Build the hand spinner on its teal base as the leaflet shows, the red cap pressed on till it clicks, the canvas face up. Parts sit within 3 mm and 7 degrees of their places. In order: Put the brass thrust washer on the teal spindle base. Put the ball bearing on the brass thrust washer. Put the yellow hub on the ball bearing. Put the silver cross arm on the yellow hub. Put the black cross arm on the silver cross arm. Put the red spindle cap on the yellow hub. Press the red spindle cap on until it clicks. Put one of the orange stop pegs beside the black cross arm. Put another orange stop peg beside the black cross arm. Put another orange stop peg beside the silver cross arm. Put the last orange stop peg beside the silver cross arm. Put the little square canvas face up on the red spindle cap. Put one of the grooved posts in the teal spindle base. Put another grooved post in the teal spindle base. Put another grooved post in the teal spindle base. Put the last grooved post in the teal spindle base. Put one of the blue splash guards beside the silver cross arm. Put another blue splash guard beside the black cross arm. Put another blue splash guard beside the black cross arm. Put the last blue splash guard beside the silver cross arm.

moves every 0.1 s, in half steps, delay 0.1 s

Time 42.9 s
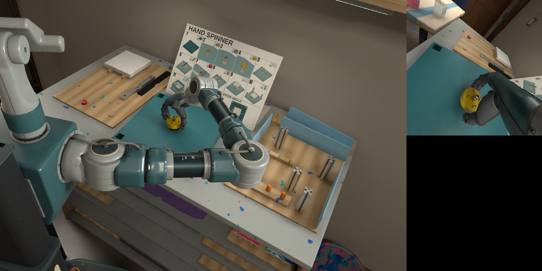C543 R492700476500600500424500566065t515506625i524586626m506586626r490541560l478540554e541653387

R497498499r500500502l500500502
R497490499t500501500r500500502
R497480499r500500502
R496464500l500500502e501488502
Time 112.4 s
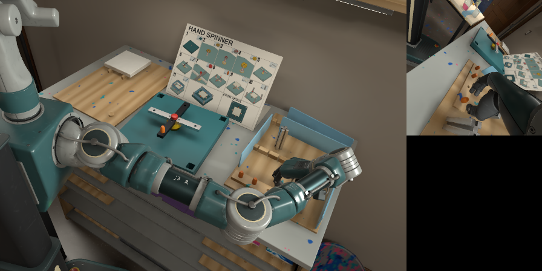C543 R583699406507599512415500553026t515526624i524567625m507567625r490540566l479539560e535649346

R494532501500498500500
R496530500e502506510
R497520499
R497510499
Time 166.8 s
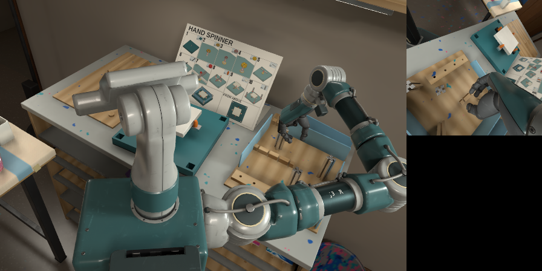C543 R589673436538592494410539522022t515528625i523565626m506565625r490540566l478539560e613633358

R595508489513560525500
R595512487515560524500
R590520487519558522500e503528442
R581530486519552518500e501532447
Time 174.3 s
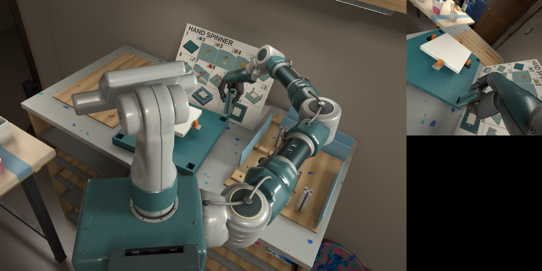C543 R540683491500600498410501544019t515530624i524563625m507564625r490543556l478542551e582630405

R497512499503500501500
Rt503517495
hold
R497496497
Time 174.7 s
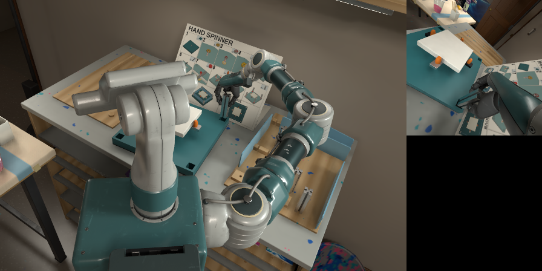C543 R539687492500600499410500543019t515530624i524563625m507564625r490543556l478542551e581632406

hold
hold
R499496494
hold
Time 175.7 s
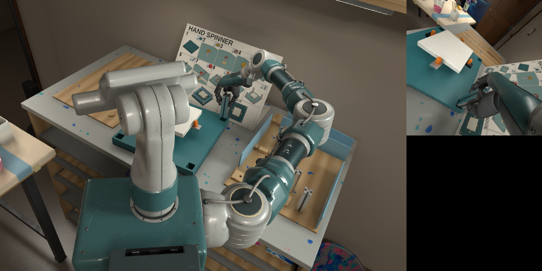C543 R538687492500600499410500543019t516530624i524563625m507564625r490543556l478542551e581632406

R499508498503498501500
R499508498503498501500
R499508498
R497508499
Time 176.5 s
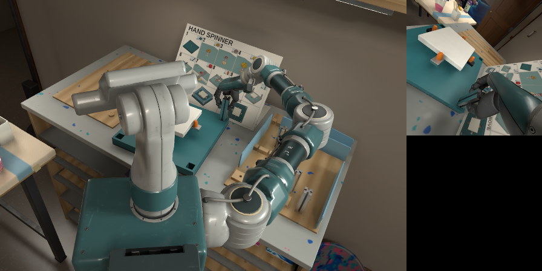C543 R539691493499600502409498542019t516530624i524563625m507564625r490543556l478542551e582634405

R498508496
R497510497
R498510496
R498508496
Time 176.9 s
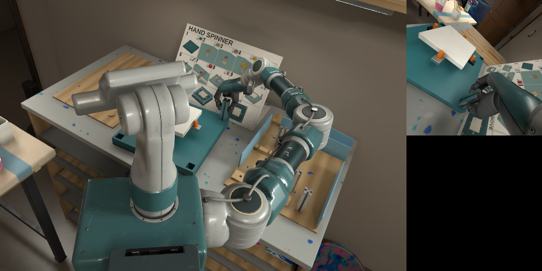C543 R539693492499600502409498542019t516530624i524564625m507564625r490543556l478542551e582636405

R498508496
R498508496
R498508496
R499508498
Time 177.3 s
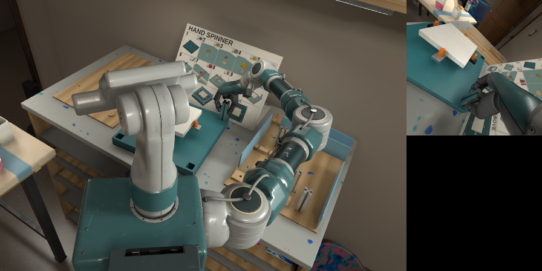C543 R539696492499600502409498542019t516530624i524564625m507564625r490543556l478542551e582637405

R498510496
R498508496
R498506496
hold
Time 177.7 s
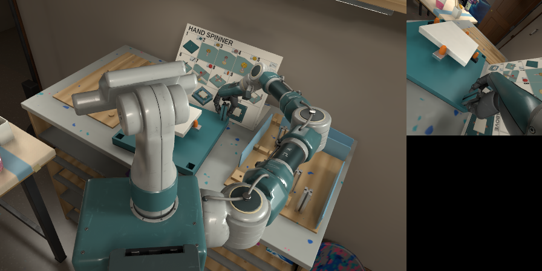C543 R539698492499600502409498542019t516530624i524564625m507564625r490543556l478542551e581638405

hold
Rt501516495
Rt500508498i499496499m500496499
Rt500499500i500501500m500501500
hold
Rt500498500i500502500m500502500
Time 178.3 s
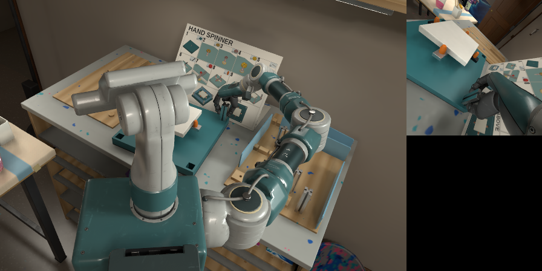C543 R539698492499600502409498542021t516529625i524565626m507565626r490543556l478542551e581638406

Rt500498500i500502500m500502500
Rt500497500i500503500m500503500
Rt500494500i500506500m500506500r500499502l500499501
Rr500498506l501498505
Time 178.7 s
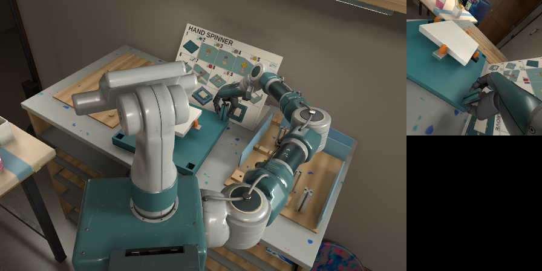C543 R539698492499600502409498542027t515526625i524568626m507568626r490543556l478542551e581638406

Rr500498505l500499504
Ri500501500r500499507l500499503
Rr500499505l501498503
Rr500499504l501498503
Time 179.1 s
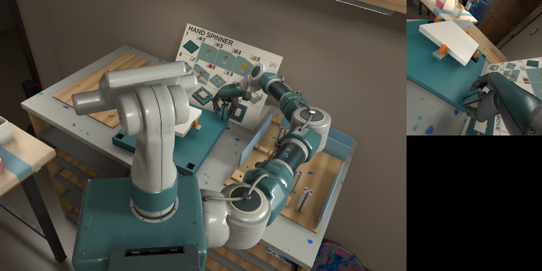C543 R539698492499600502409498542035t515522625i524572626m507572626r490541563l478540555e581638406

Rr500500502
R497496497r500500501
R497488497l500501501e495490504
R498476496
R498458496
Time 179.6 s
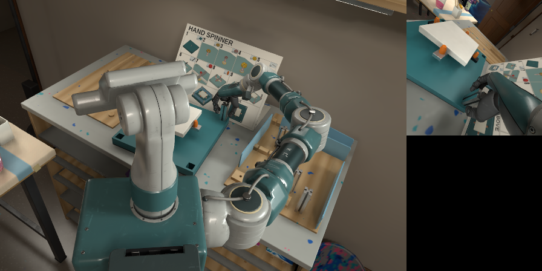C543 R539698492499600502409498542035t515522625i524572626m507572626r490540566l479538558e581637406

R498440496l500500501
R504434494498502501500l500500501
R515446489495506502500
R537460479491514504500
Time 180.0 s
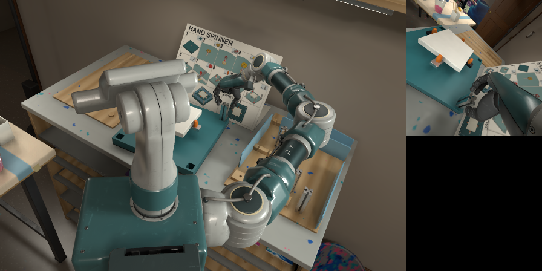C543 R539688492499600502409498542035t515522625i524572626m507572626r490540566l479539559e582632405

R561468469485522506500e533486470
R578474459482526510500e540486463
R583480455481528511500
R585484454480530513500
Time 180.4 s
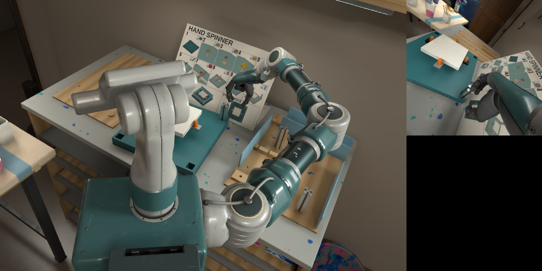C543 R550680486493600493416498554035t515522625i524572626m507572626r490540566l479539559e589629399

R585490454480530513500
R585494454482530514500
R585496454483530516500
R587500453486530517500
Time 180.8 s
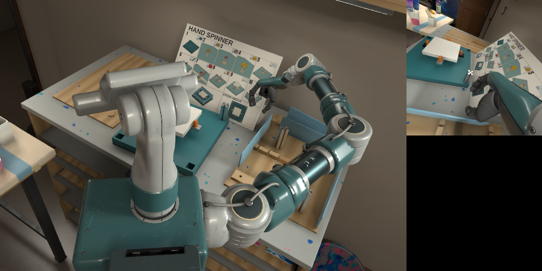C543 R568678477481596482430500572035t515522625i524572626m507572626r490540566l479539559e598630388

R587504453486530517500e528506455
R578510455488528516500
R568516461489524514500
R549522472491518510500
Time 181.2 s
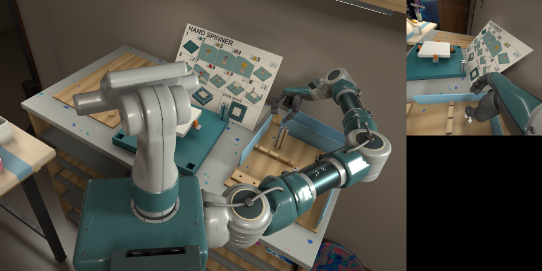C543 R586679468464591478447500585035t515522625i524572626m507572626r490540566l479539559e605632378

R522524486
R504518494
R498508496
hold
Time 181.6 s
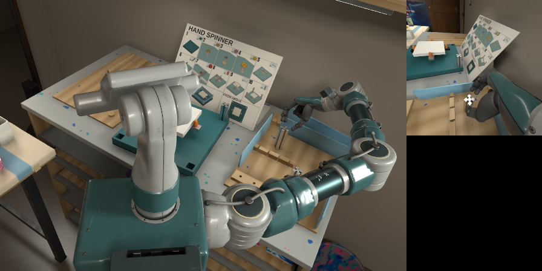C543 R592683464458588478454501589035t515522625i524572626m507572626r490540566l479539559e607634375

hold
R497498497500502500500
R497492497500504500500
R496486495500510500500
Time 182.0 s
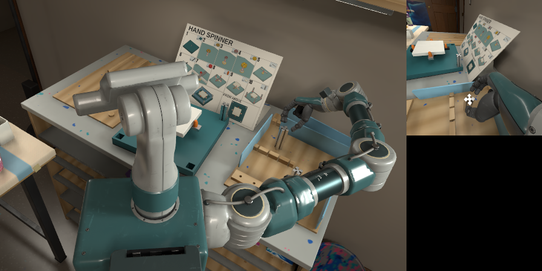C543 R592683464458588478455501589035t515522625i524572626m507572626r490540566l479539559e607634375

R494484496500522500500
R491488495501532502500
R490496493501538502500
R491502495500538500500
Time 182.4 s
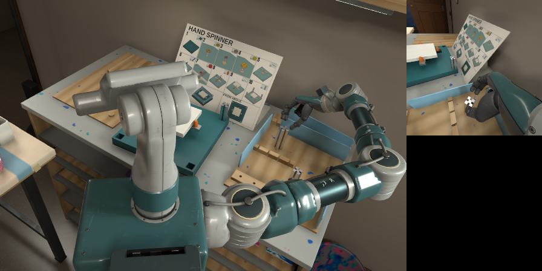C543 R591681464454588486471501596035t515522625i524572626m507572626r490540566l479539559e610634369

R494508496502528499500
R495510498502516499500
R497508497
R497502497500502500500
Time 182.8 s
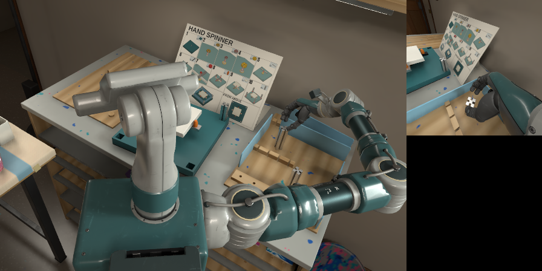C543 R590683464453588494489500599035t515522625i524572626m507572626r490540566l479539559e612635361

hold
hold
R498506496
R497518497
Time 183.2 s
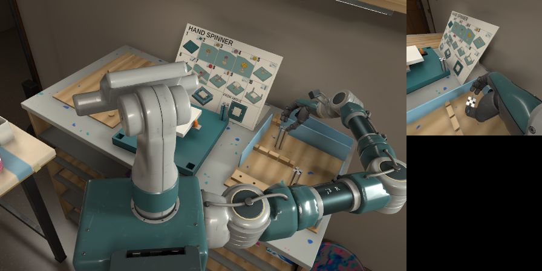C543 R590683464453588494489500599035t515522625i524572626m507572626r490540566l479539559e612635361

R497534497
R497544497
R499546498
R499542498
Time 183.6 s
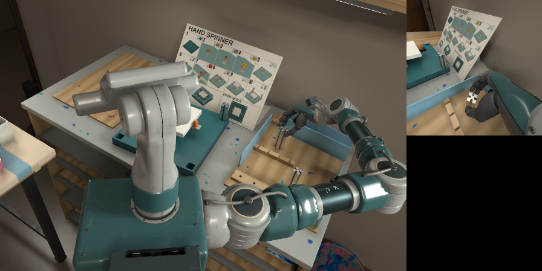C543 R590691464453588494489500599035t515522625i524572626m507572626r490540566l479539559e612636361

R497532497
R497520497
R497510497
hold
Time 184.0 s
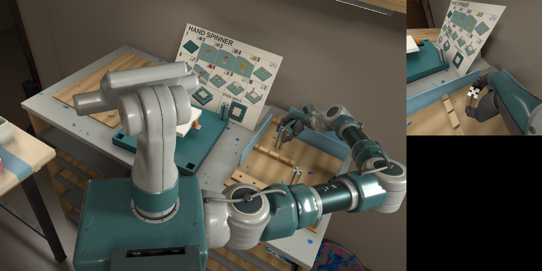C543 R590698464453588494489500599035t515522625i524572626m507572626r490540566l479539559e612637363

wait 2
Rt500506500i500494500m500494500
hold
Ri500494500m500494500
Rt500505500i500494500m500494500
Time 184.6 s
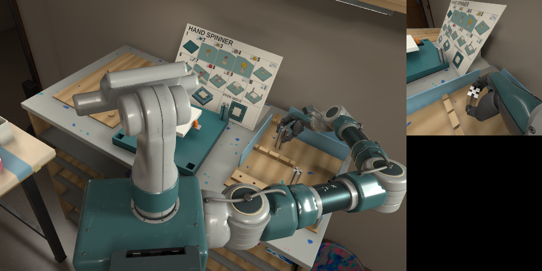C543 R590698464453588494489500599027t515526625i524568626m507568626r490540566l479539559e612637363

Rt499505500i500494500m500494500
Rt499502500i500493500m500497500
R498498496t500506498i499497499m499497498
Rt501513496i499495498m499495497r500500497l501501498
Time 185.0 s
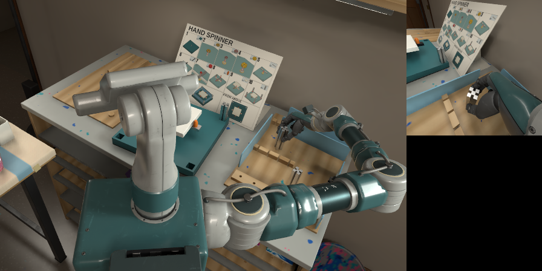C543 R590698464453588494489500599021t515527625i524563626m507564626r490540566l479539559e612637363

Rt502518494i498494497m499493496
Ri499493497m500493497r500500497l501500497
R497490497t502517495i499491497m500492497r500500497l500500498
R497478497r500500497l500500498
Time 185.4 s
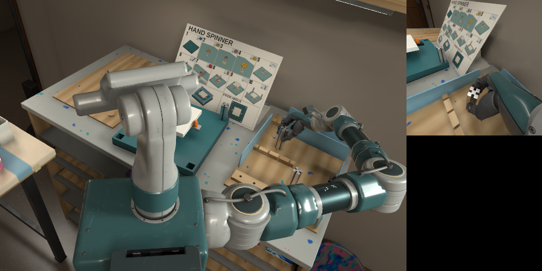C543 R590698464453588494489500599019t515530624i524563626m506563625r490540563l479540557e612637363

R497456499r500500497l500500498
R497430499
R497412497r500500497l500501498
R497410497
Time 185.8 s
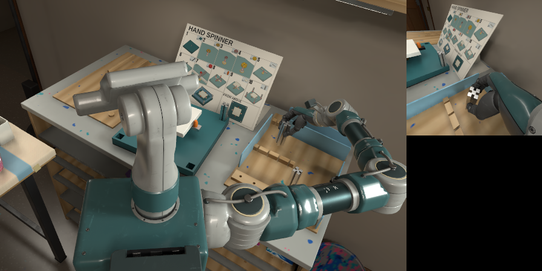C543 R590692464453588495489500599019t515530624i524563625m507563625r490540560l479540555e612636361

R488422503r500501498l500501498e496484506
R470440511500502500500e492484512
R445458524500506500500
R422468536500510500500r499501499l500501498
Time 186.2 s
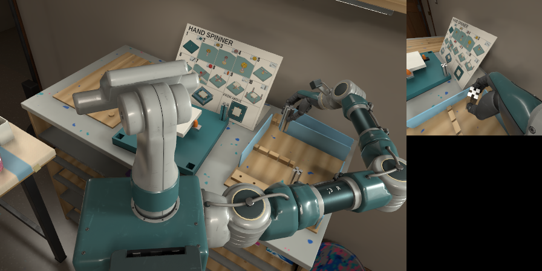C543 R588674465453588495490500599019t515530624i524563625m507563625r491541558l479541553e612633361

R406476544500512500500
R400484546500514500500
R400490546500514500500r500501499
R400494546500514500500e472478556
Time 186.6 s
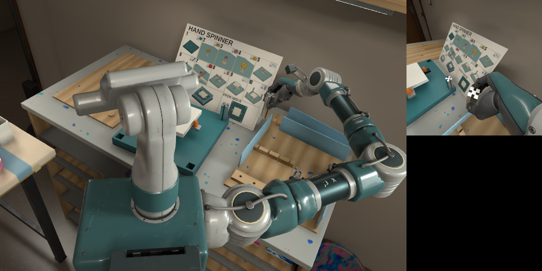C543 R572670473453588498497501600019t515530624i524563625m507563625r490542557l478542551e609631369

R400496546500514500500e467474558
R400496546500514500500e461474561
R399500544500514500500e456478563
R399502544502514499500e448476566
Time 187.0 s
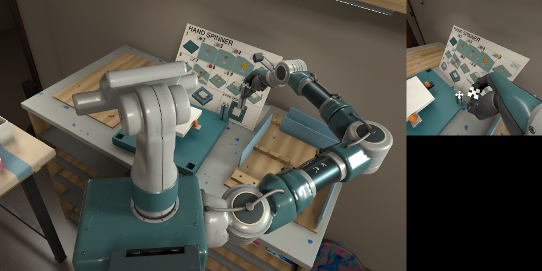C543 R549669485453588503508501600019t515530624i524563625m507563625r490542556l478542551e602626382

R402504545503514501500
R402504545501514502500
R402506545500514500500
R400508546500514500500
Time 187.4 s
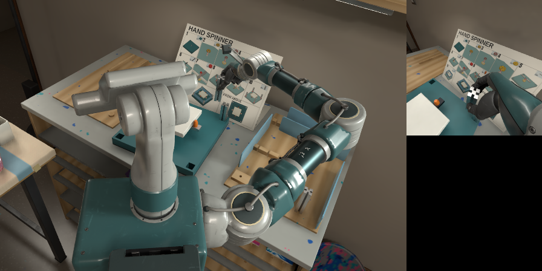C543 R529670495453588508518501598019t515530624i524563625m507563625r490542556l478542551e591621396

R400510546500514500500e414490564
R402512545502514499500e408492560
R403514543502514499500e404500555
R403516543500514500500e398510551
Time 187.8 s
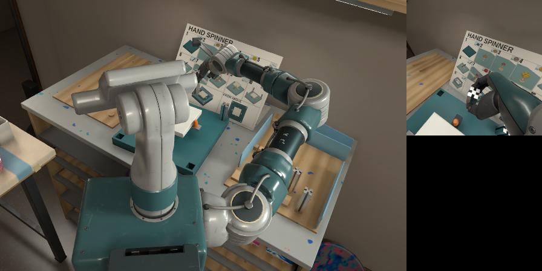C543 R508673506455588512527501596019t515530624i524563625m507563625r490542556l478542551e573619409

R404518544500514500500e390518548
R404524544502514499500e386524539
R411532541502514499500
R419538535502512499500
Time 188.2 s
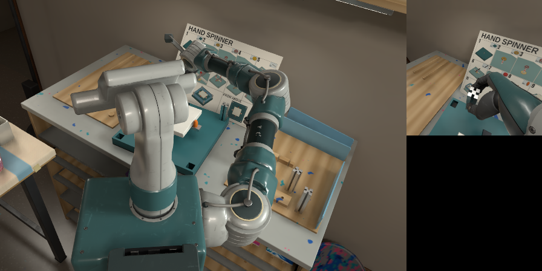C543 R488677516456588516537501593019t515530624i524563625m507563625r490542556l478542551e551622419

R443538525500508500500
R470532511
R492522501502502499500
R499508498502502499500t503516495i498490497r500501500
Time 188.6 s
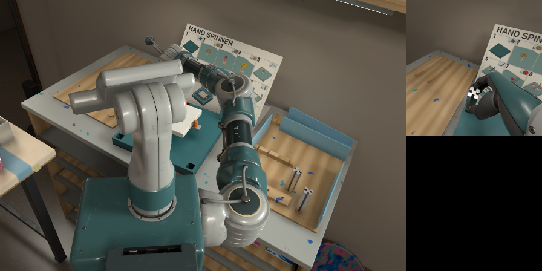C543 R476684522457589518542502591019t515530624i524563625m507563625r490542556l478542551e534629422

hold
R498498496
hold
hold
